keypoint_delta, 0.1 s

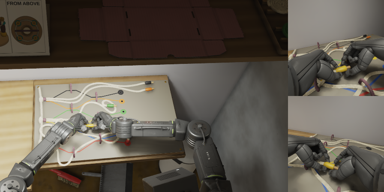R -33 1352 747, -60 80 -8, -13 0 99, 13, tips 13 21 105, 12 57 106, 6 37 60, -8 34 54, -18 33 49. L -60 1351 741, 56 82 11, 20 0 -98, 5, tips 12 -26 105, 13 -50 106, 5 -37 56, -8 -35 50, -18 -34 45. Base. Camera 1385, 12 82 56, 99 -14 0

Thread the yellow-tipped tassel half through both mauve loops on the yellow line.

R507492501499501504500501495t500501500i500500500m500500501r500500501l500500501 L500500500499500505501500495t502492498i501508498m500501501r500500500l500500500 B500500500
